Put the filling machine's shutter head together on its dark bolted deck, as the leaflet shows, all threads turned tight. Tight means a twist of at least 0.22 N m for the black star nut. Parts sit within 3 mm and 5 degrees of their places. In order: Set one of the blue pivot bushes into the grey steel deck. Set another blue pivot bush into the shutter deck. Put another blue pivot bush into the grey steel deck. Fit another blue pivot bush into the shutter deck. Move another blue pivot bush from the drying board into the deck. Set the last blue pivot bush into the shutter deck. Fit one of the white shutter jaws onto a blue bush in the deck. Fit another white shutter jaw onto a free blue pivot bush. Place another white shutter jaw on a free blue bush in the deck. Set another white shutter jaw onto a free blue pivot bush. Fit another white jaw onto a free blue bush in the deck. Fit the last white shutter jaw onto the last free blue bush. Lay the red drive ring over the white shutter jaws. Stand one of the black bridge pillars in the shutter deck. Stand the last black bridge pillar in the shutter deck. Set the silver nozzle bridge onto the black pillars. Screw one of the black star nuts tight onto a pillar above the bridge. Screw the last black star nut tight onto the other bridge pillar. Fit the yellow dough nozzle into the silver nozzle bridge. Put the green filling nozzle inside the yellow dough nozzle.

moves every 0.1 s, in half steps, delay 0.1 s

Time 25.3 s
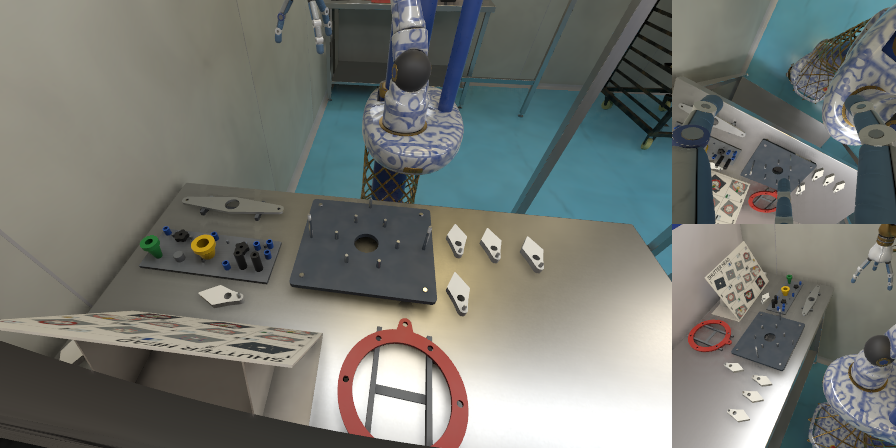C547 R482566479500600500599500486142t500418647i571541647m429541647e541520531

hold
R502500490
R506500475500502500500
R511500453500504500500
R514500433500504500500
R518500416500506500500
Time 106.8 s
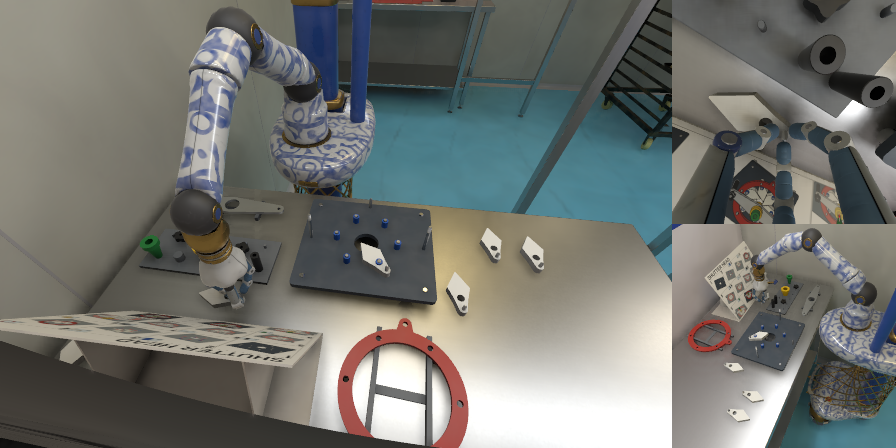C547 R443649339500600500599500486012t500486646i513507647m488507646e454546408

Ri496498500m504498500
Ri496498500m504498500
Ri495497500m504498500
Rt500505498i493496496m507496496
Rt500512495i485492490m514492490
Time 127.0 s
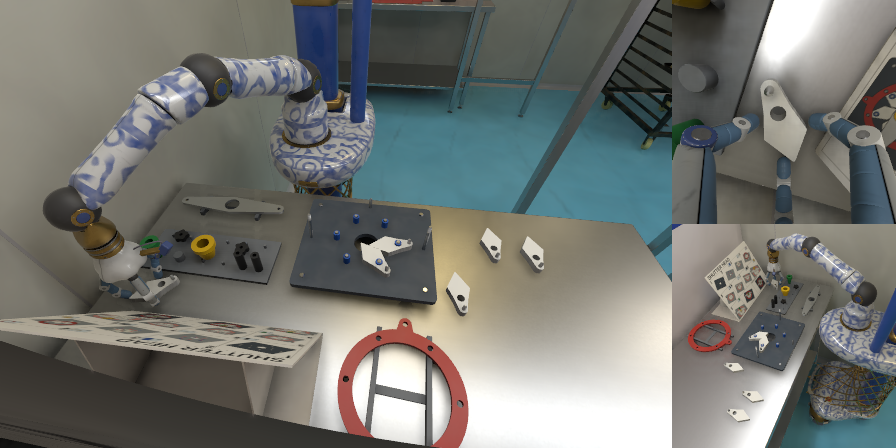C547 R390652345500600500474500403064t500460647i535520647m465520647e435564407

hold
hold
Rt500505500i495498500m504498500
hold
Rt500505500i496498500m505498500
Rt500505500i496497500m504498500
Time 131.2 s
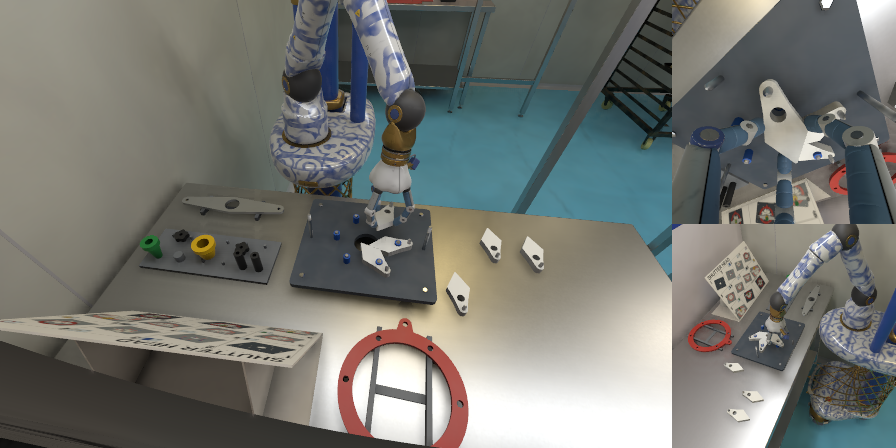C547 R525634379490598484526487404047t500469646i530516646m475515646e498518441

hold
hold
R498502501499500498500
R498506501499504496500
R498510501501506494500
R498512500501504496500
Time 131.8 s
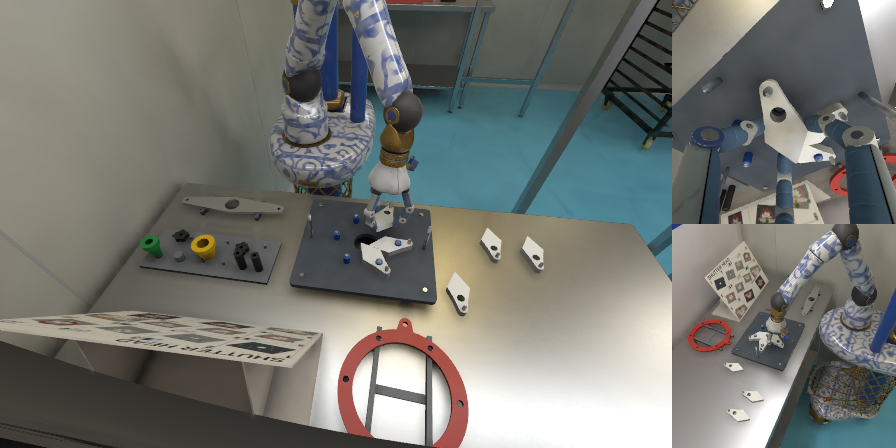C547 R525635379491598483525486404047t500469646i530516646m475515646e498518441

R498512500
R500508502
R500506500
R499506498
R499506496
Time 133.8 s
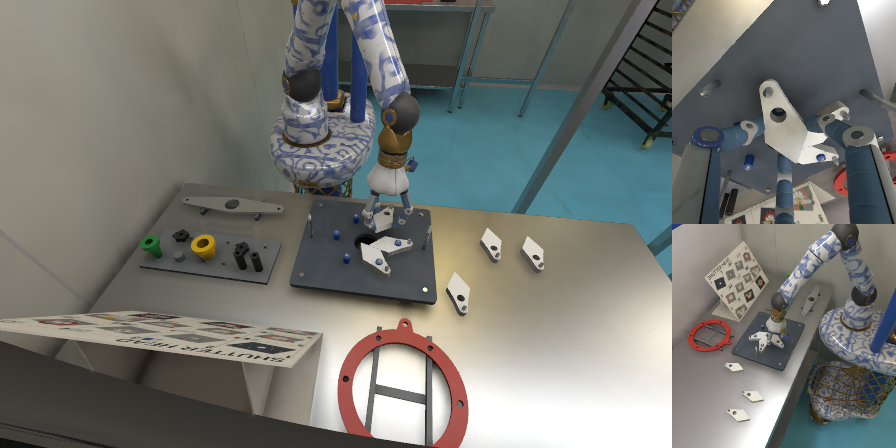C547 R524635379492598483522485404047t500469646i530517646m475516646e498518441

hold
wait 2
R500502500
hold
R500506500500498500500
R498508500
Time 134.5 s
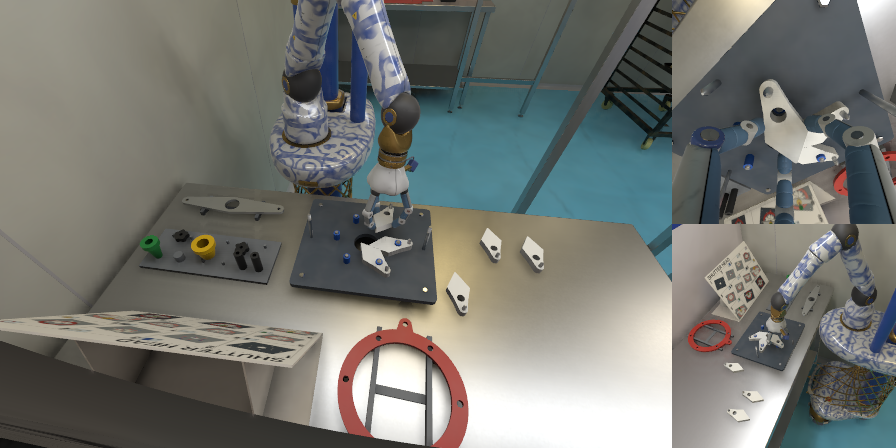C547 R524635379492598483523485404047t500469646i530517646m475515646e498518441

R498508500
R500506500
R500504498
R499502496
R497502495
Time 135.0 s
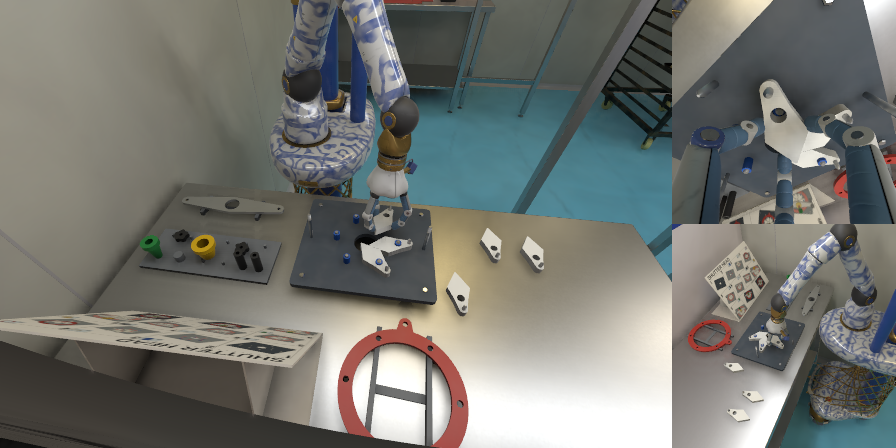C547 R524637379493598483524485404047t500470646i530517646m475515646e498519439

R497502495
R497504495505500497500
R497506495510500494500
R497508495514500491500
R497510495519500490500
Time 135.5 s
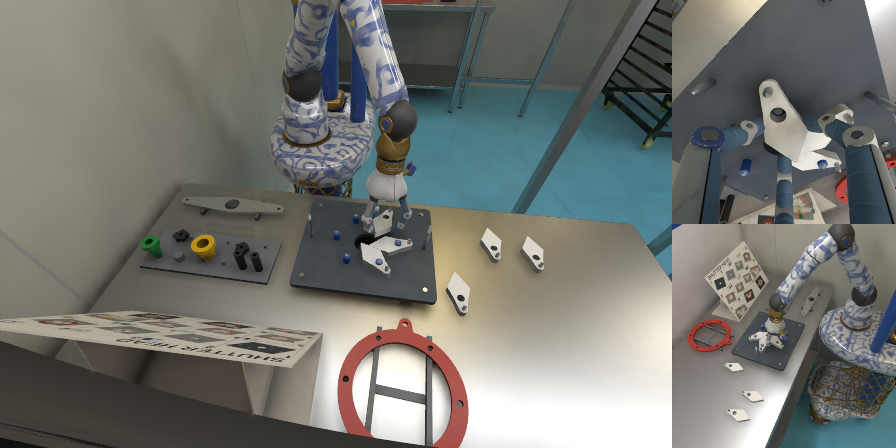C547 R524638378494599487523488404047t500469646i530516646m475515646e497520437

R497510495517502490500
R497510497514502491500
R498510500
R499512498
R500512500
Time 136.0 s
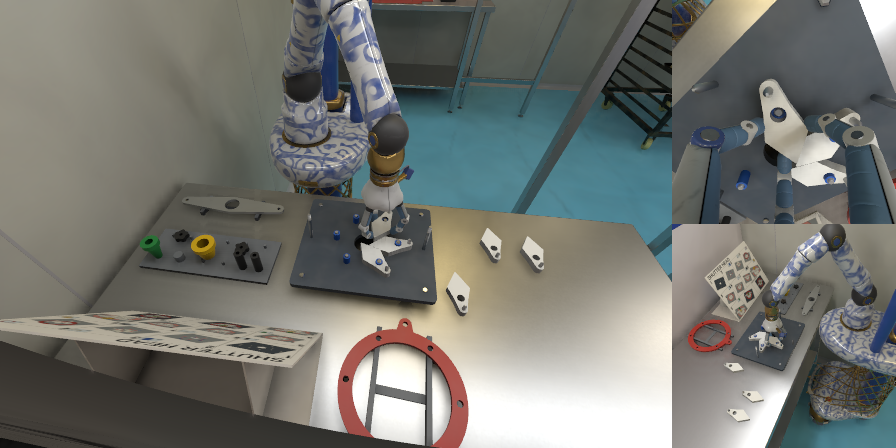C547 R523641378502600499522499402047t500469646i530517646m475515646e493523430

R500510500
R500510500
R500508500
Rt501508497i483491493m510499497
hold
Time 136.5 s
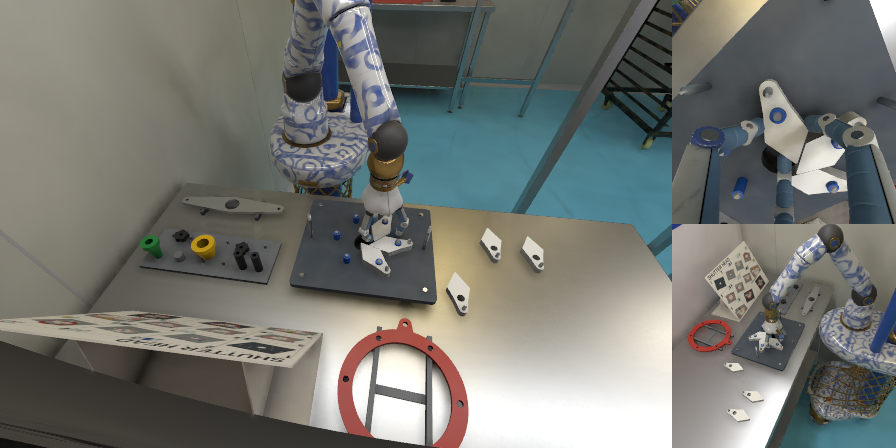C547 R523644378502600499522499403047t500469646i530517646m475515646e494524429

hold
R498500500t501507498i484491494m509499497
R498498500t500503499i493496498m504500499
Rt500499500i500500501m500500501
Rt500499500i501500500m499500500
Rt500498500i501501500m499501500
R500496500t500498500i501501500m498502500
R502482500t500496500i502502500m497503500
R506466499500498500500t500495500i504503500m493504500
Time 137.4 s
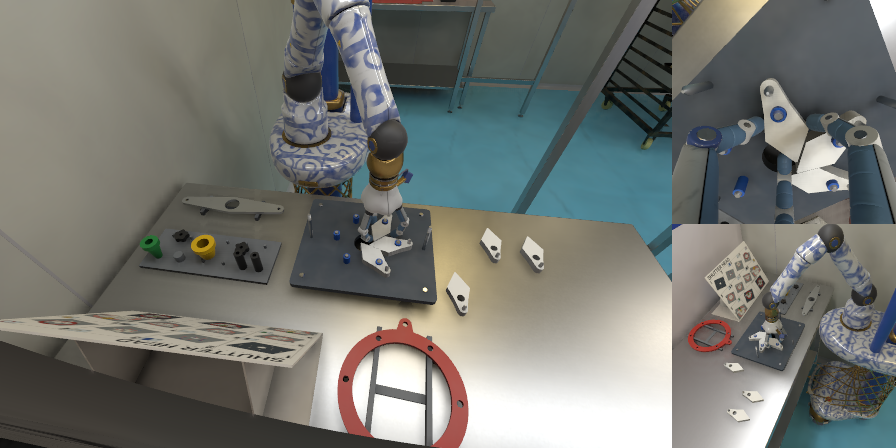C547 R523643378502600499522499403053t500466646i533518646m473517646e494524429

R523450499500486500500t500495501i503502500
R546440498500474500500i500501500
R572434501500458502500i499500500
R591430499500446502500t500499500
R601432497500440500500
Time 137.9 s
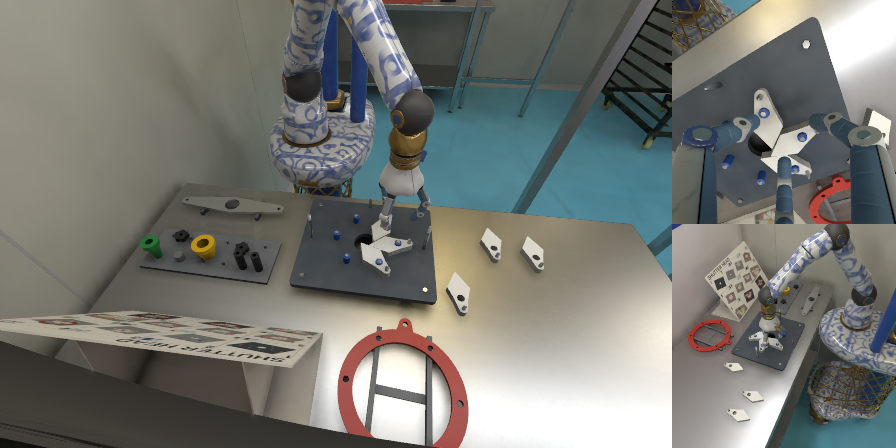C547 R535628378501600499544499410063t500461647i535520646m466520646e494521433

R605444498500438500500
R611484500500436500500
R615524499500434500500
R613548498500434500500
R612556498500436500500
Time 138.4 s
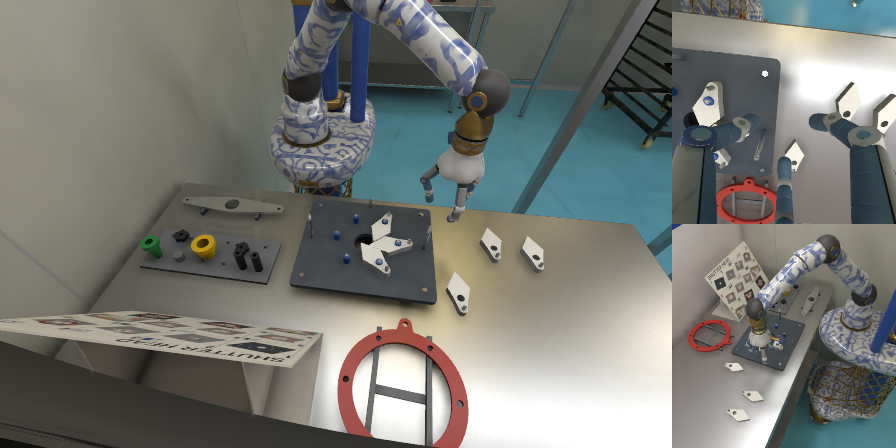C547 R564623377500600500586500450064t500460646i535520646m466520646e505529428

R609558499499436498500
R607558499499436498500
R597554498499444498500
R581548499498454500500
R554542498499468498500
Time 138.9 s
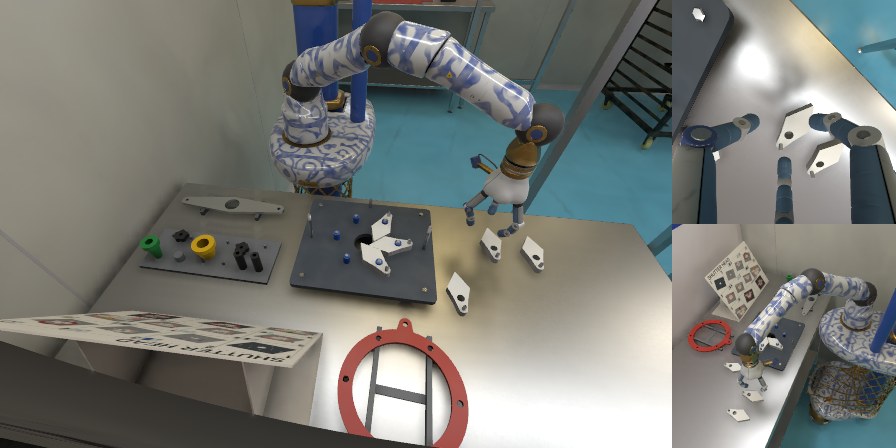C547 R591637377499600501600501502064t500460646i535520646m466520646e523551419

R529538499499482498500
R511528498
R504516499
R500506500500500500500
hold
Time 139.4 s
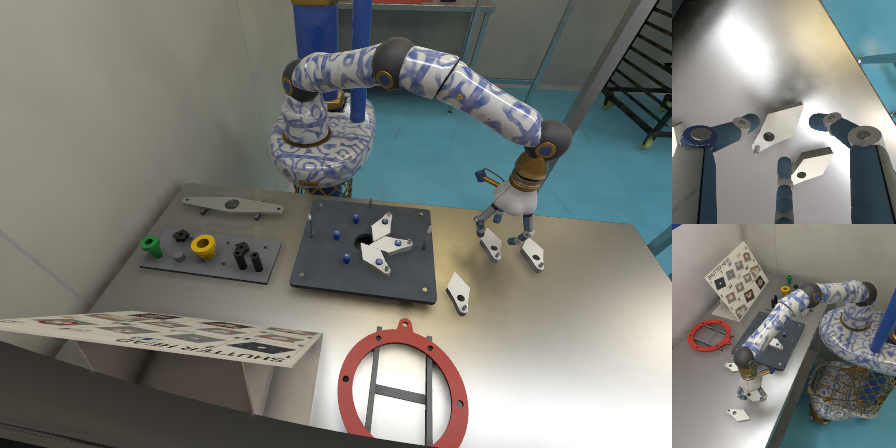C547 R597644376500600500599500514064t500460646i535520646m466520646e530562418

hold
hold
R500516500
R500532502
R500536502
R500528500
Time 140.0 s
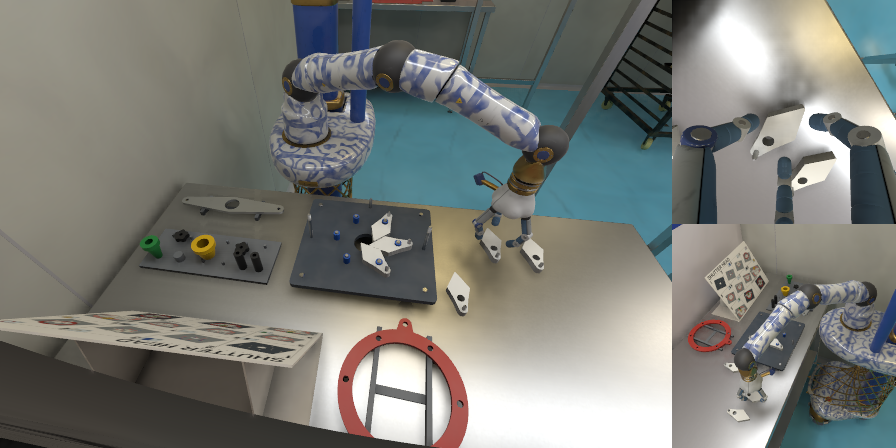C547 R596648376500600500599500514064t500460646i535520646m466520646e530563418

R500518500
R500512500
hold
hold
hold
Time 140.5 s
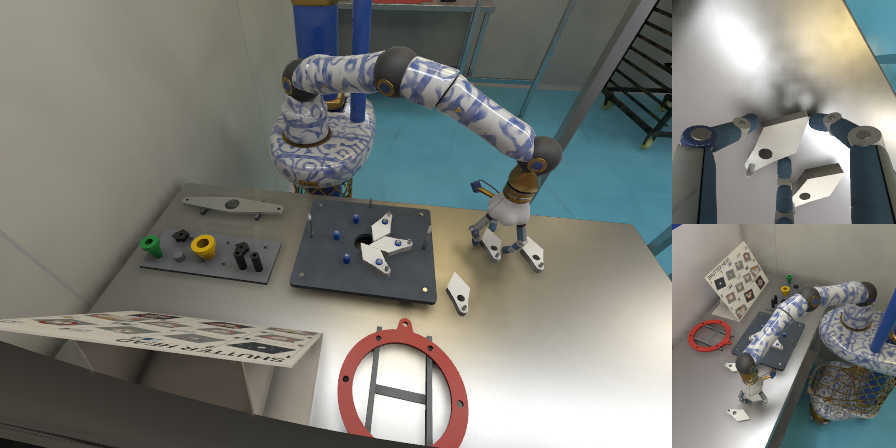C547 R596652376500600500599500514064t500460646i535520646m466520646e531565417

Rt500505500i496497500m503497500
hold
Rt500505500i496498500m503498500
Rt500505500i496498500m504498500
Rt500504500i496498500
Rt500499500i500499500m503498500
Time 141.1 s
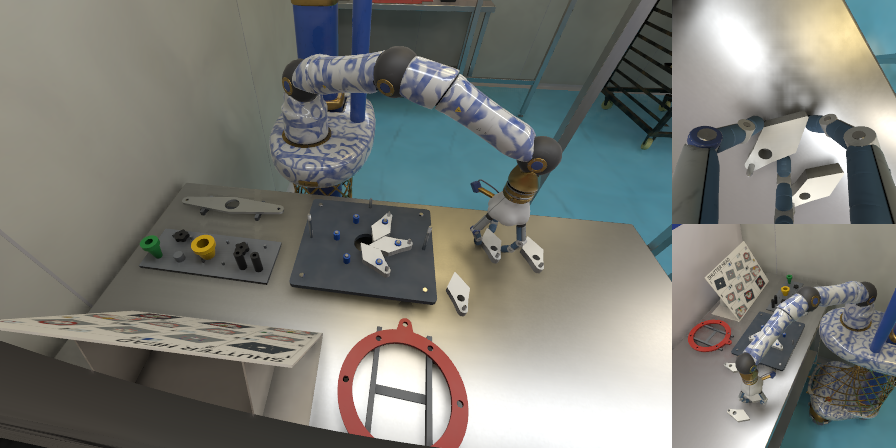C547 R596652376500600500599500514052t500467647i530518647m470517646e531565417

Rt500503499i497498499
Rt500508498i491494497m508495498
Rt500513496i485491495m513492495
Rt500513496m514492495
R500490500m512492495
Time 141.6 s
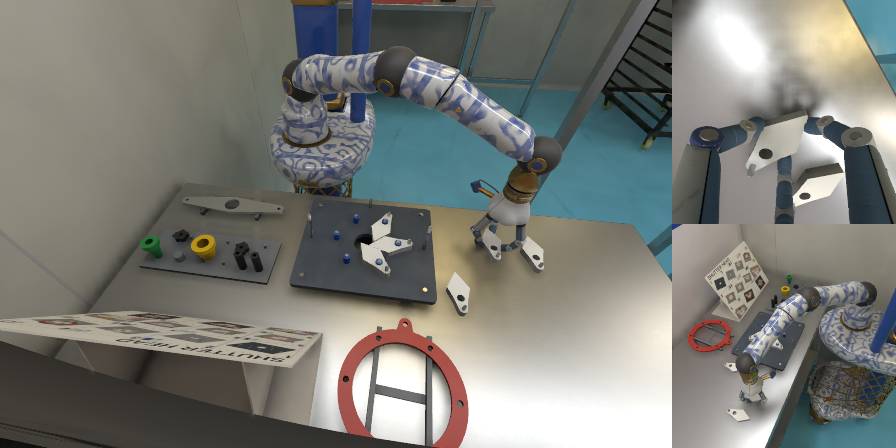C547 R596652376500600500599500514047t500468646i527516646m473517646e531565417

R498474500m511491496
R487456501500506500500i489491496
R468442505500514500500
R445430507498524500500
R422424510498534500500
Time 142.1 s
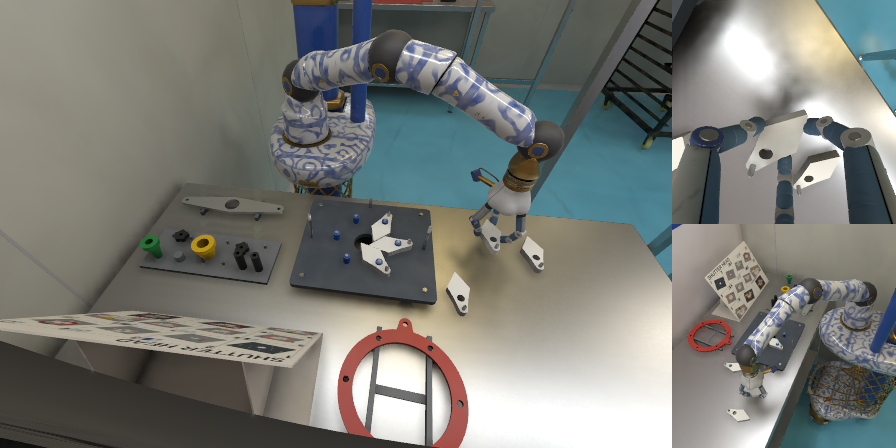C547 R592643377500600500600500507047t500468646i526516646m473516646e528558418

R407422513499540498500
R400422513499544498500t500513496i490490496m510490496
R398428513498544500500
R396436514500546500500
R390454515500550498500
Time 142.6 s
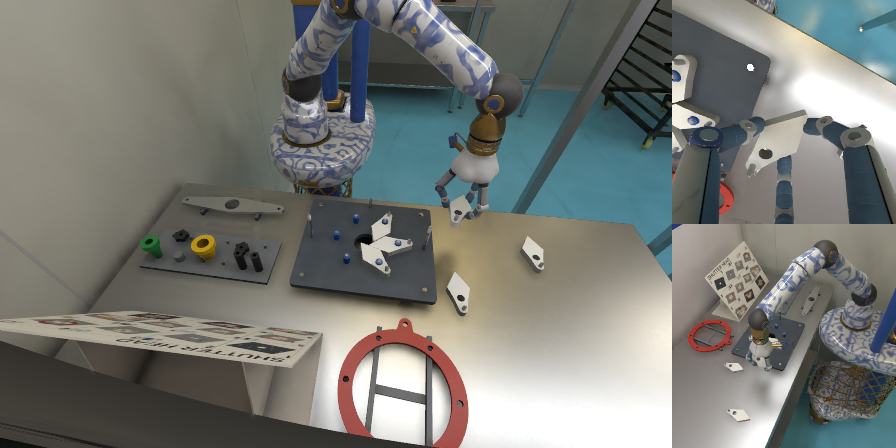C547 R568623380502600496595497470047t500467646i526516646m473516646e509532426

R381476515499552498500
R377494514499554498500
R377502514501554496500i491490496m510489496
R377506514501554496500
R377508516499554496500
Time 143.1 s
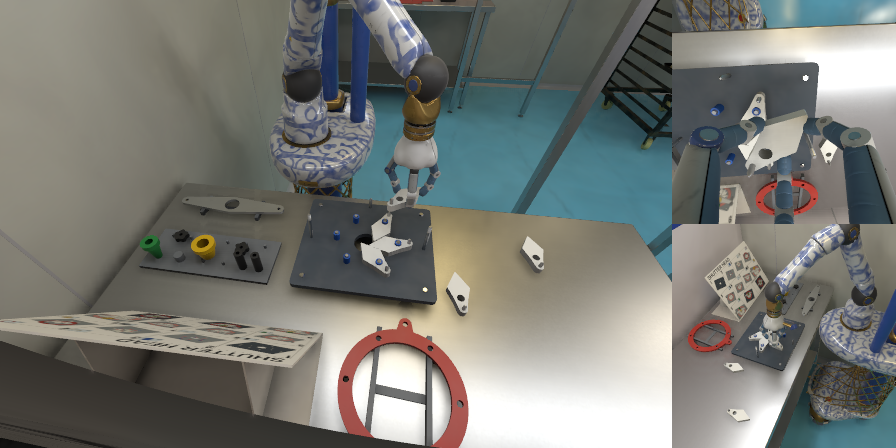C547 R537620384504600494570492429047t500467646i526516646m473516646e492517441

R377510516499556496500
R377508514501556496500
R377508514501554496500
R379508515501552494500
R379508517501554494500t500513496i492490496m509489496
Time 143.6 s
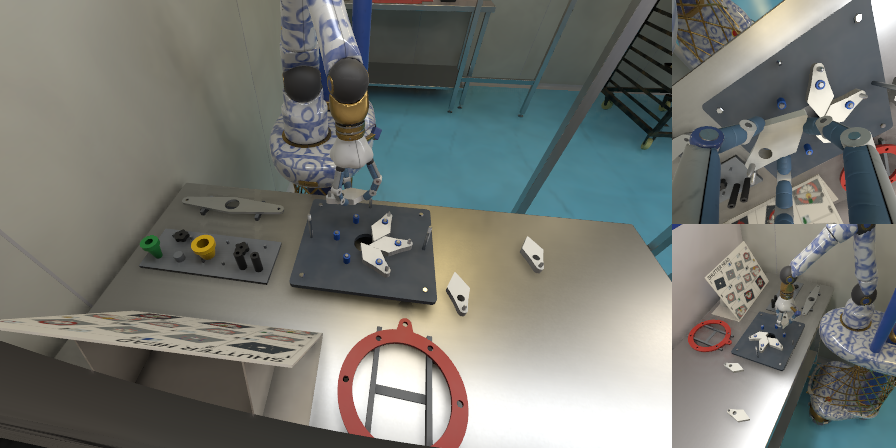C547 R504622388506599490527489404047t500467647i526516646m473516646e481510454

R377508516501554494500
R392508513499548494500
R415506511501536496500
R447504506500524498500
R477502503
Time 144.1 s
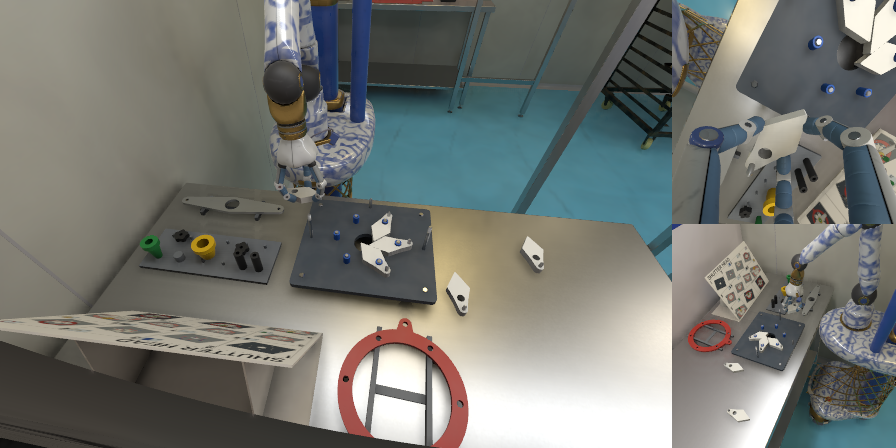C547 R478624392508599488486489402047t500467647i526515646m473515646e475509461

hold
hold
R500498498i493490497m508489496
B500502500
B500506500
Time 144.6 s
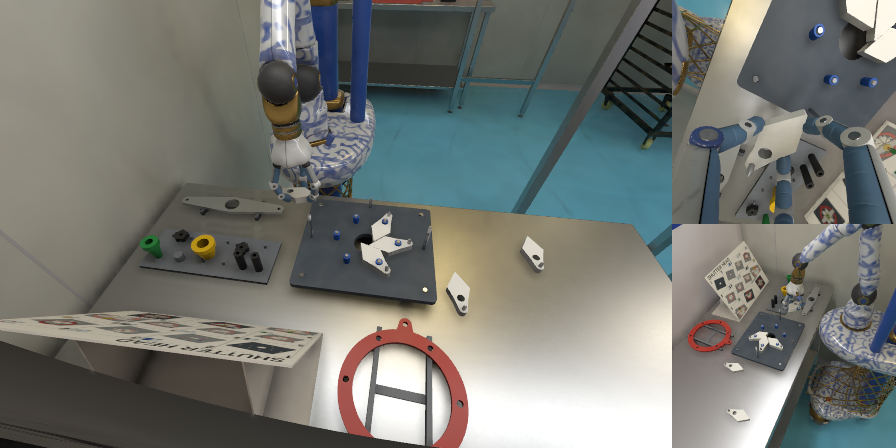C547 R476624392508599488484489402047t500467647i527515646m473515646e475509461

B500513500
B500521500
B500529500
B501534499
Ri494490497 B501539499
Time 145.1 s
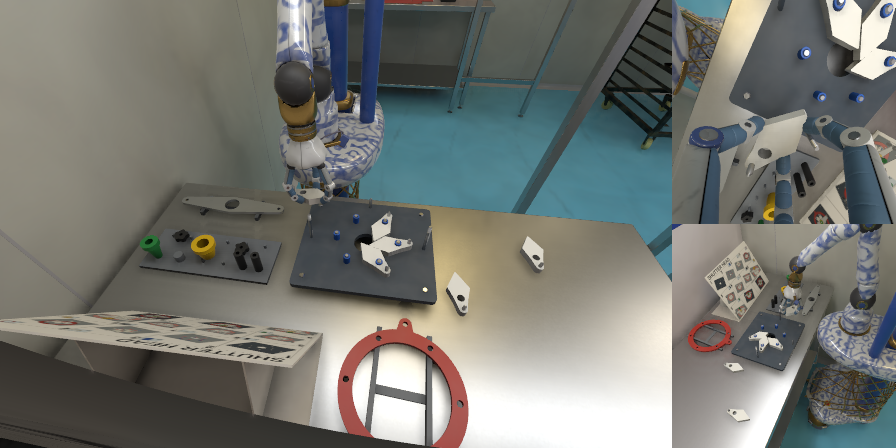C547 R486624390508599488484489402047t500467647i527515646m473515646e483509459

B501544500
B500548500
B500551499
B501553499
B501553500
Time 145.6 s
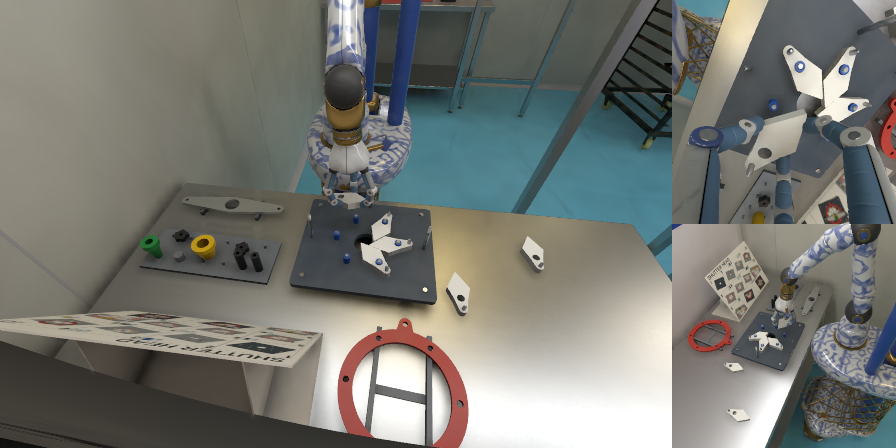C547 R510624386508599488484489402047t500466647i527515646m473515646e506509455

B501552500
B500551499
B500549499
B500545500
B501540500
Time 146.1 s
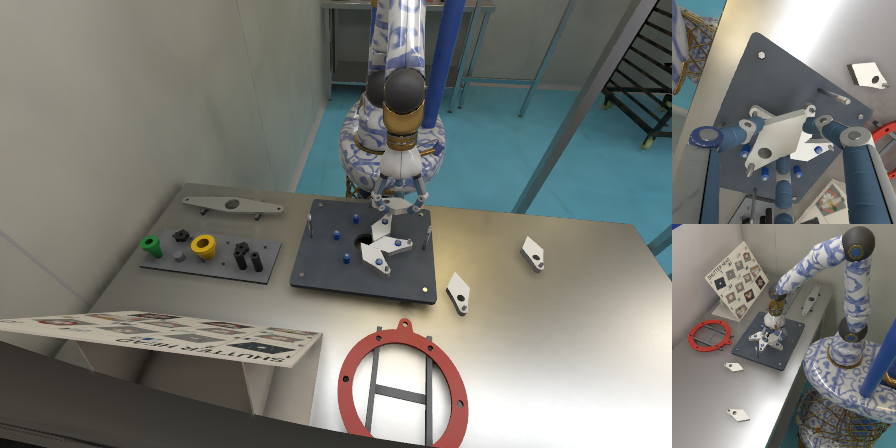C547 R536624381508599488483489402047t500466647i527515646m473515646e533509450

B501535499
B501529499
B500522500
B500515500
B500508500
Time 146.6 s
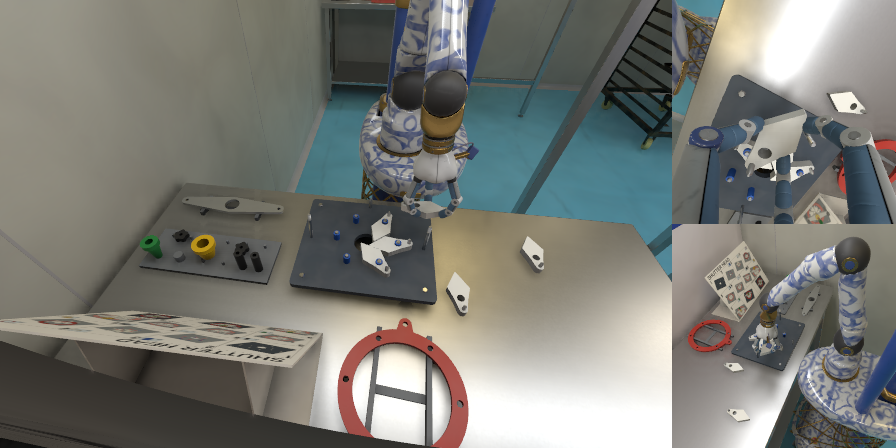C547 R551624378507599488483489402047t500466647i527515646m473515646e550509447

hold
hold
hold
hold
R498498500
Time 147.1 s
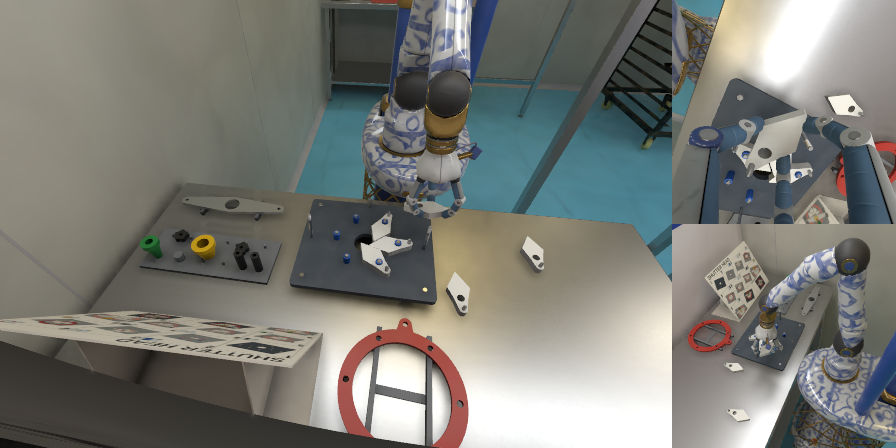C547 R552624377508599488483489402047t500466647i527515646m473515646e552509446

R485494503500506498500
R472490504500514498500
R453490507500522498500
R436492510501528496500
R419504512501534494500
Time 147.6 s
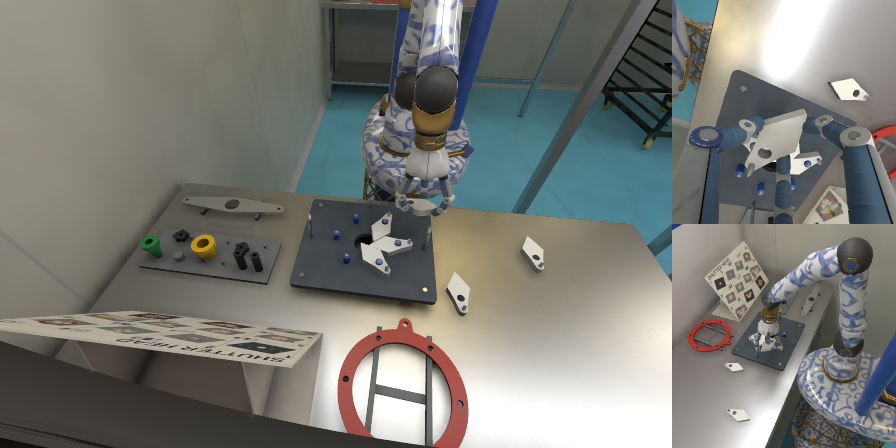C547 R545622378508599487472490405047t500466647i527515646m473515646e551509448

R408518513502540492500
R404526514502542492500
R405526512501542494500
R415524513501536494500
R430522510501530496500
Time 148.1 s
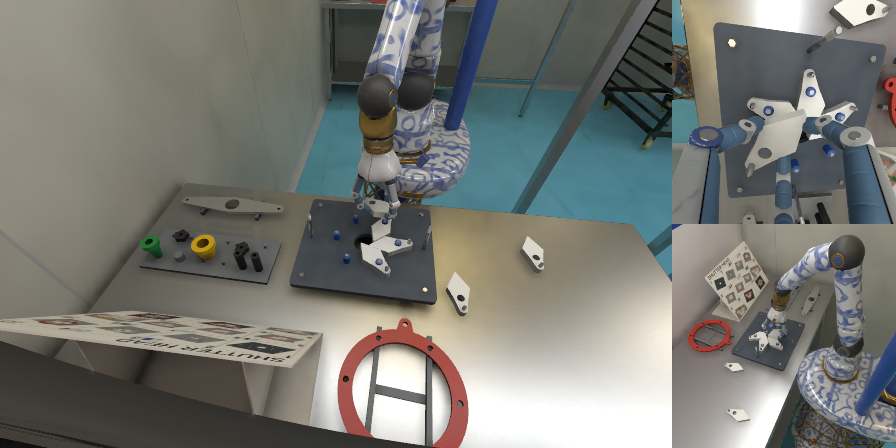C547 R521628382510598485439494421047t500466647i527515646m473515646e545510443

R453524507500520498500
R474524504500512500500
R489520502
R498512500
R500506500500500500500
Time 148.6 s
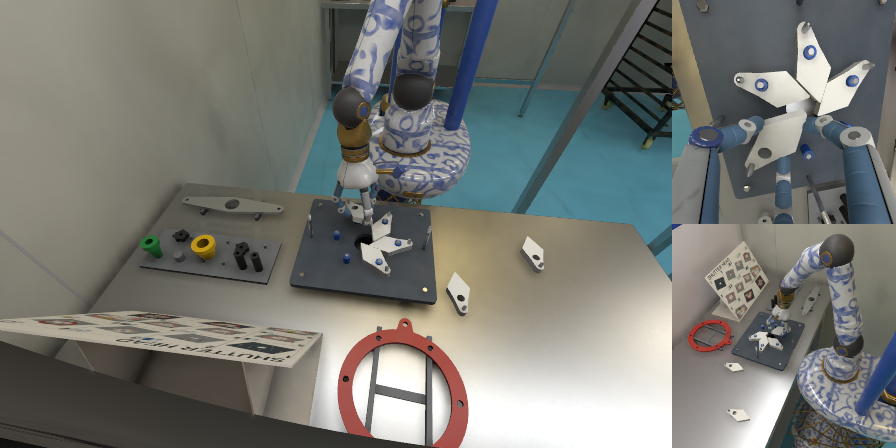C547 R512633383510598484429496429047t500466647i527515646m473515646e540512437

R502502500
hold
Rt500515495i495490497m507489496
R500500500
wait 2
R499502504500504500500
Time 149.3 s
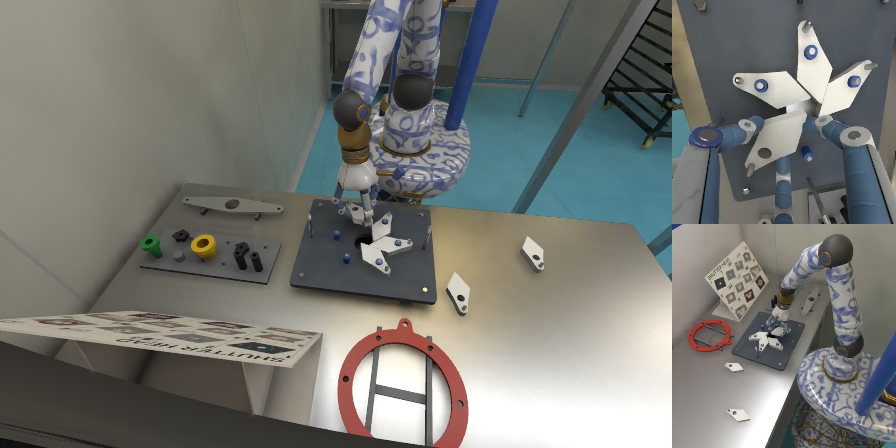C547 R513634383510598484429496429047t500466647i527515646m473515646e540512436

R500506508500506500500
R501508506500506498500
R500508502
R498508500
R500508500
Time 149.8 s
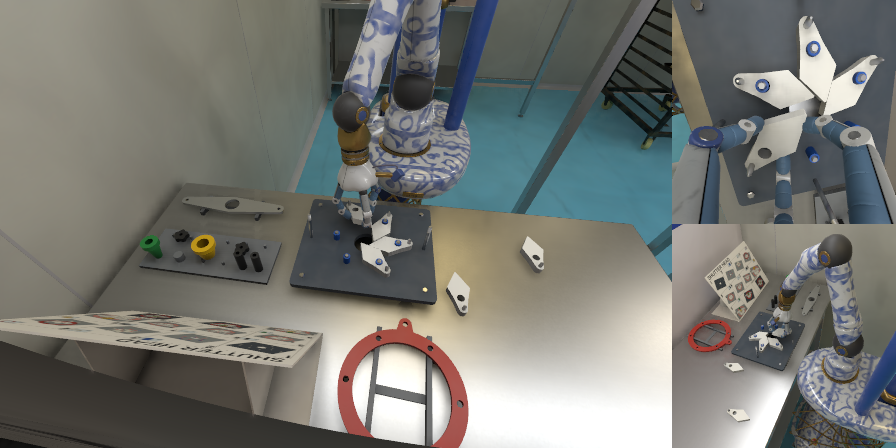C547 R513636384510598484427497432047t500466647i527515646m473515646e540512435

R502506499
R503502497
R503502497
R503502497
R503504497503500503500
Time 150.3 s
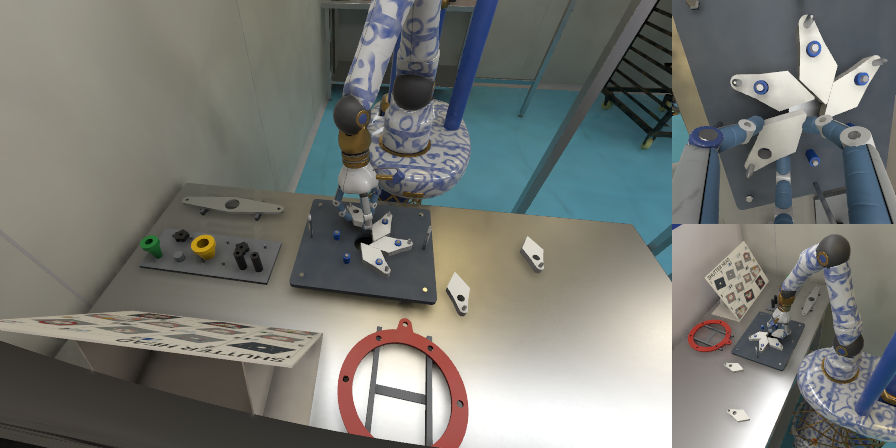C547 R513637384510598484427497432047t500466647i527514646m473514645e539513434

R503506495509500506500
R503508495512500509500
R501510496518500510500
R501510496518500510500
R503510497514500510500
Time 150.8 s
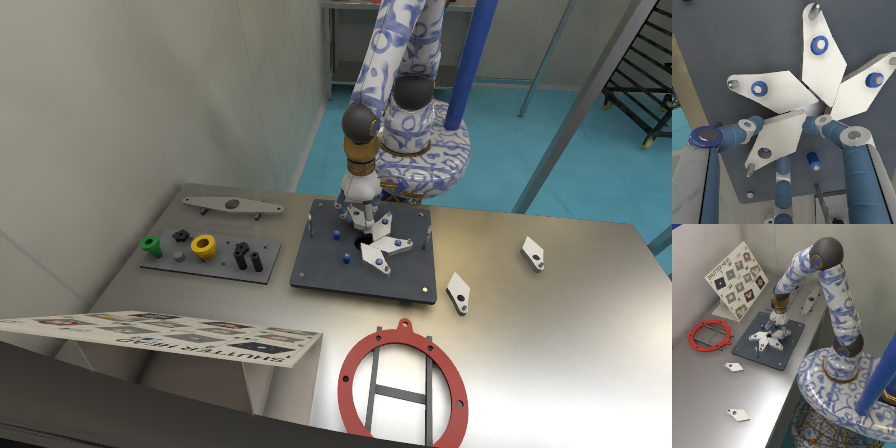C547 R513639383504600495427499432047t500466647i527514646m473514645e541514430

R502510500509500506500
R500510500
R500512500
R500512500
R500510500
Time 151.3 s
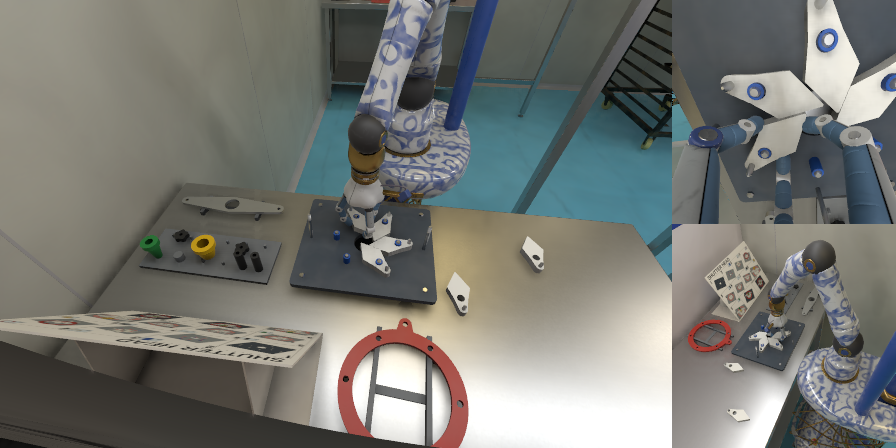C547 R513642383500600500427500432047t500466647i527514646m473514645e543516425

R500508500
hold
hold
R500502500t500511496i496494498m506493497
R500498500t500504499i499498499m502497499
Rt500499500i501500500m499500500
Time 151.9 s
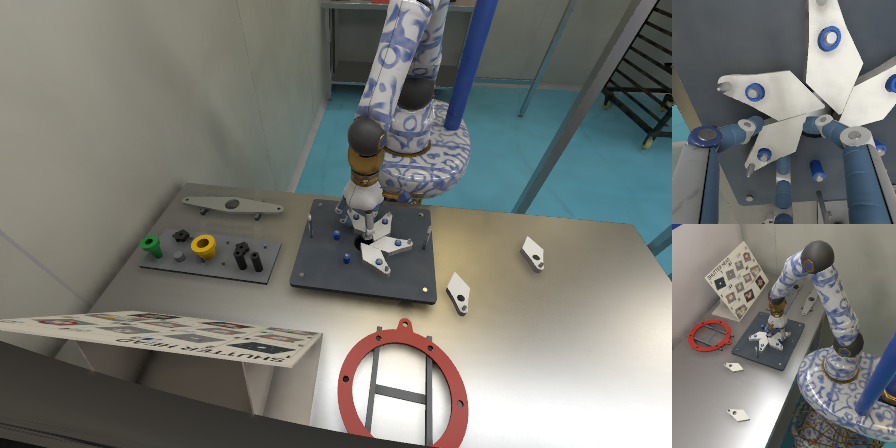C547 R513643383500600500427500432048t500466646i527515646m473515645e542517424

Rt500499500i501500500m499500500
Rt500499500i502501500m498501500
R500496500t500498500i502501500m498501500
R500484500t500495500i506503500m495503500
R504470501i505503501m495503501
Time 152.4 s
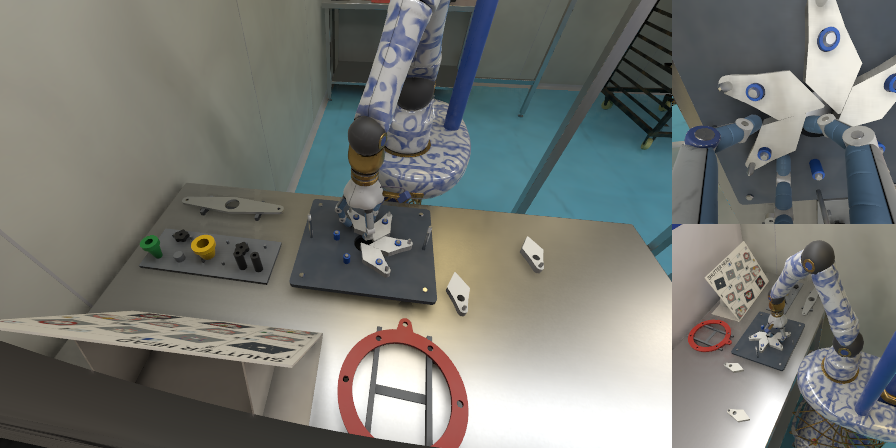C547 R513642383500600500427500432054t500463647i530516646m471516646e543517424

R521454499500498500500t500498500i504503501m496503501
R545444494500496500500
R570440490500492500500t500501500
R589442490500490500500m499501500
R597444488500488500500
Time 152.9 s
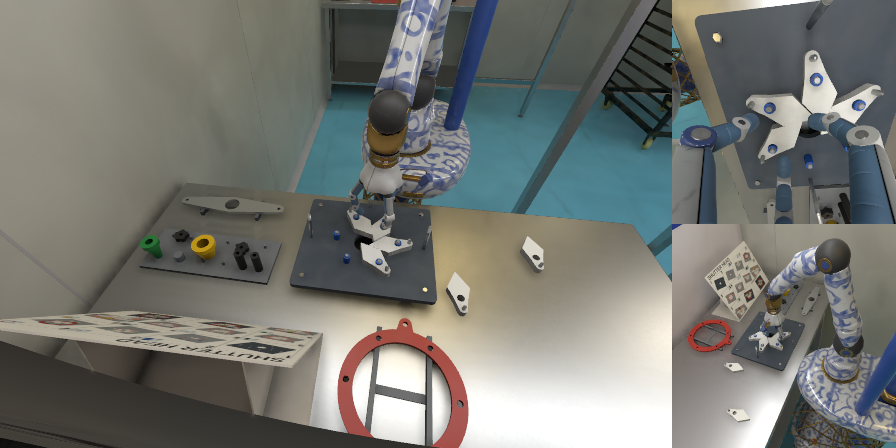C547 R524629381500600500430500429063t500460647i534519647m466519647e548512434

R600446487502488499500
R604464486502488499500
R608486487500488498500
R610508487500488498500
R610524487500488498500
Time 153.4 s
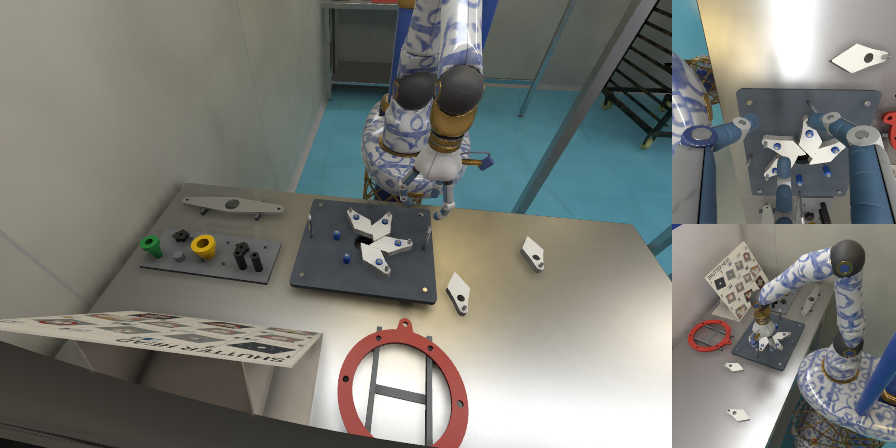C547 R552620378500600500438500421063t500460647i534519647m466520647e553509443

R610532485500486498500
R610534485500486498500
R610534485499488498500
R612534487499488498500
R610532487499486498500
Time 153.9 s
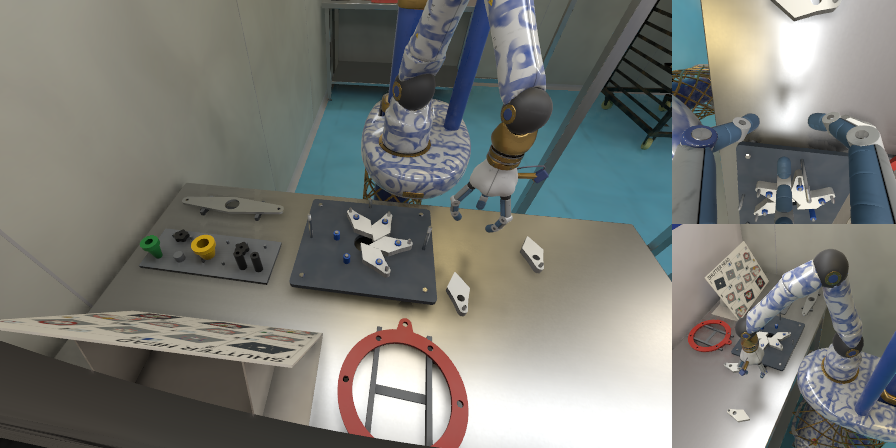C547 R581628374500600500448500415063t500460647i534519647m466520647e562513434

R610532485500486498500
R610534485500488498500
R608534487499488498500
R595532488499490498500
R578528490498492500500
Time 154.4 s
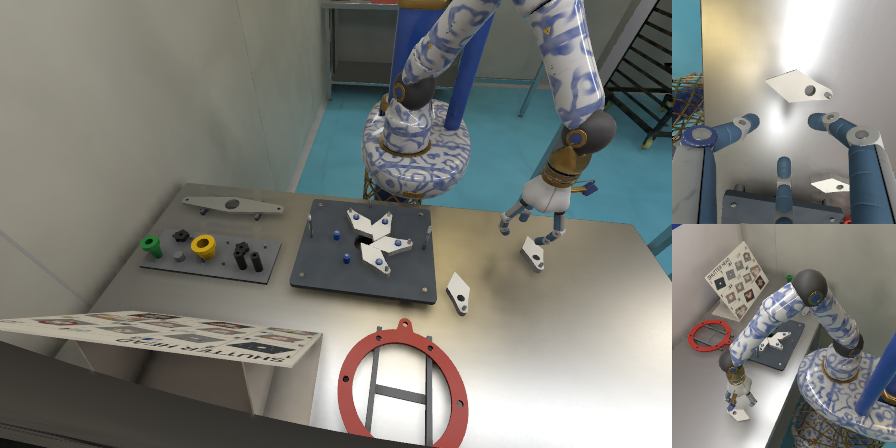C547 R609637370500600500458500409063t500460647i534519647m466520647e575520423

R553528492500494500500
R532528495500496498500
R513522497499498498500
R502514499
R498508501
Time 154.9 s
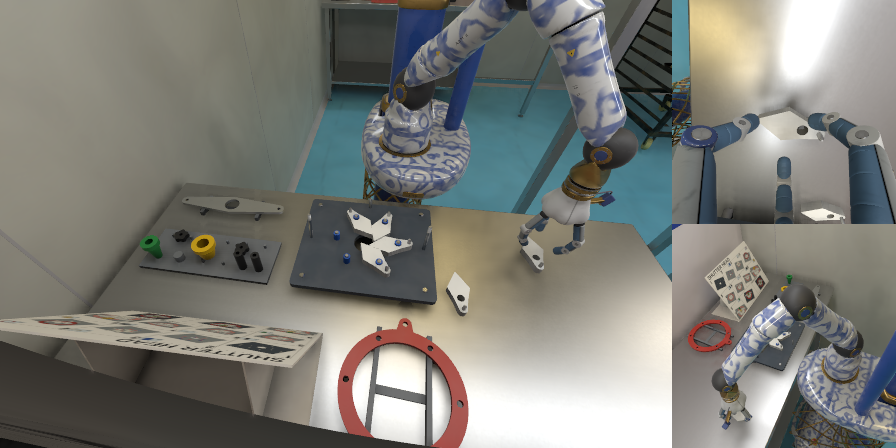C547 R620643369500600500462500408063t500460647i534519647m466520647e583527417

hold
hold
R500498500
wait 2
R500516502500502500500
R500532502500504500500
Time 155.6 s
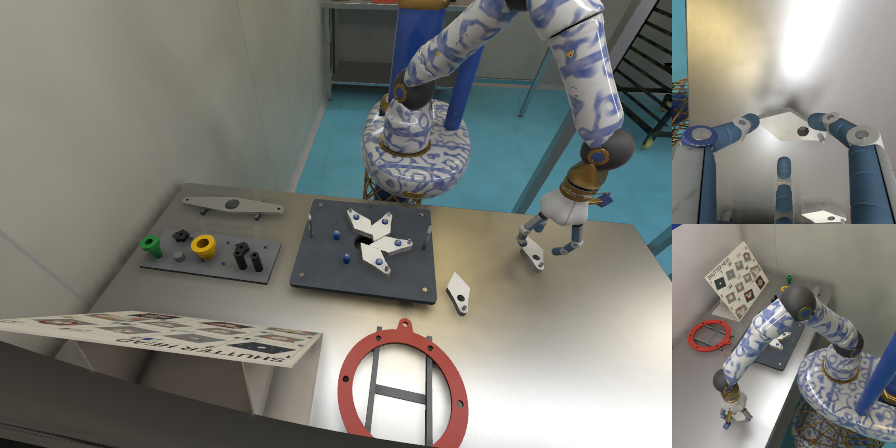C547 R619644369500600500462500408063t500460647i534519647m466520647e583527417

R500536502500504500500
R500530502
R498522501
R498514500
hold
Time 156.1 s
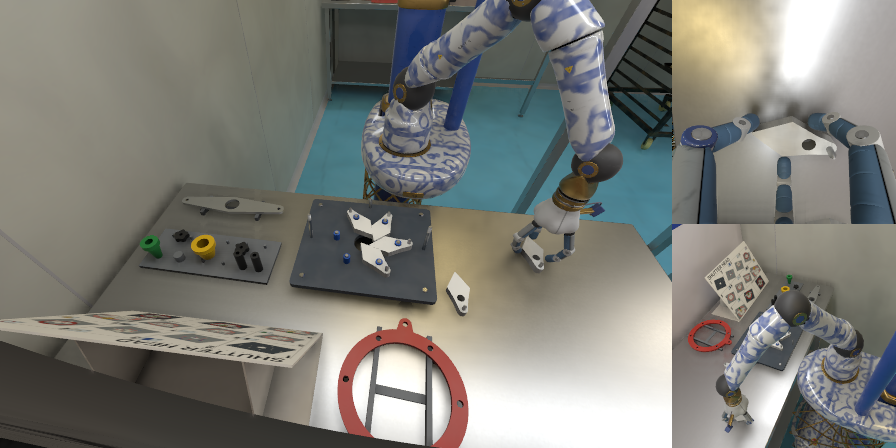C547 R619652369500600500460500409063t500460647i534519647m466520647e586530414

hold
hold
Rt500505500i495498500m504497500
hold
Rt500505500i495498500m504497500
Rt500505500i495497500m504498500
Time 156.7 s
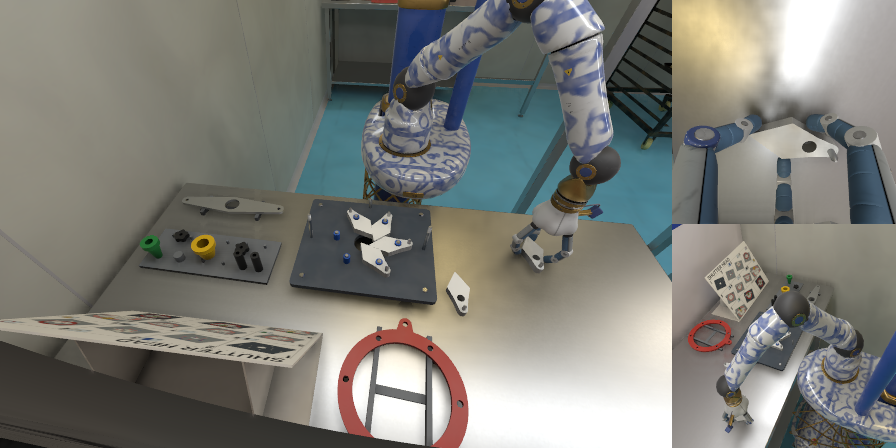C547 R619653369500600500460500409056t500464647i531518647m468518647e586531414

Rt500502500i499499500m502499500
Rt500504499i494496498m506497498
Rt500508497i488493496m512493496
Rt500512496i484492494m516491494
R500490500t500510497
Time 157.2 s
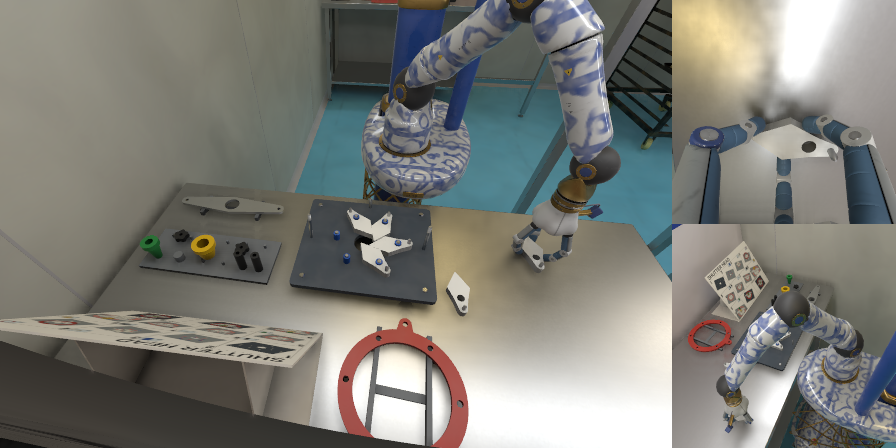C547 R619653369500600500460500409048t500468646i528515646m471516646e586531414

R500474500i486495495
R485458501500506500500m516491494
R460446503500514498500
R432442502501524496500i486496495
R406440505501532496500
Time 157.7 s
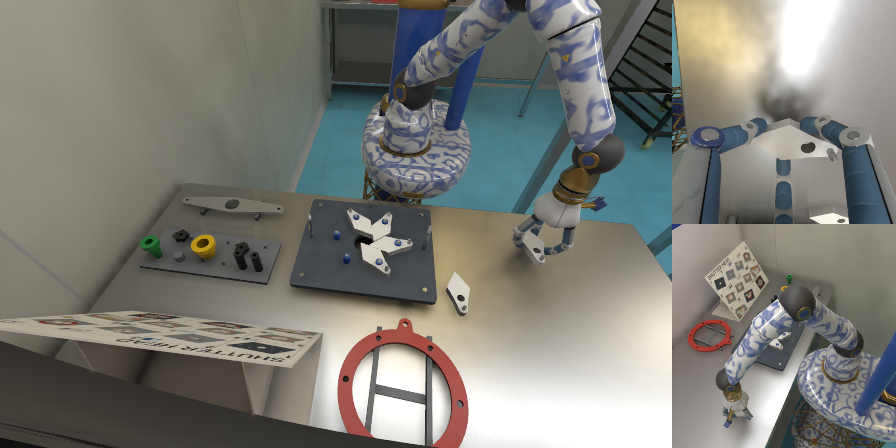C547 R616645369501600500455500411046t500470646i526514646m471516646e582526418

R392442505503536497500
R388444506503538497500
R388444504503540497500
R388444504503540497500
R388444504503540497500
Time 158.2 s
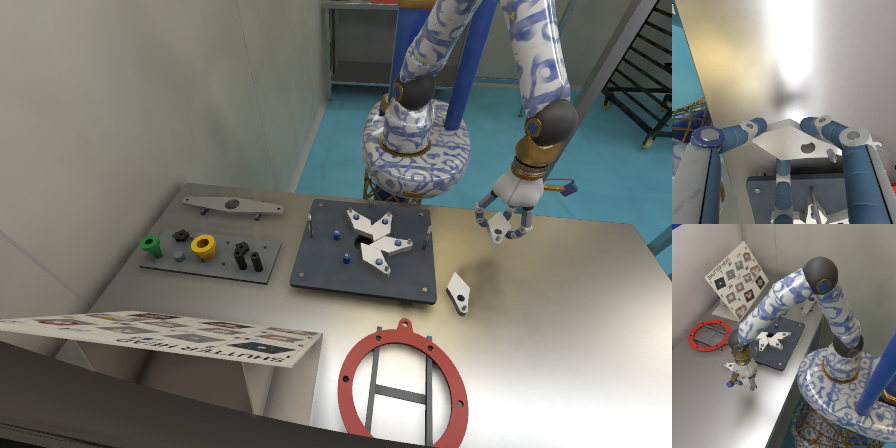C547 R589630371505600500429504430046t500470646i526514646m470516646e565515429

R386444504505540497500
R384452505505540497500i486497495m516492494
R382466505505542497500
R378488504505542495500
R376510503505542495500
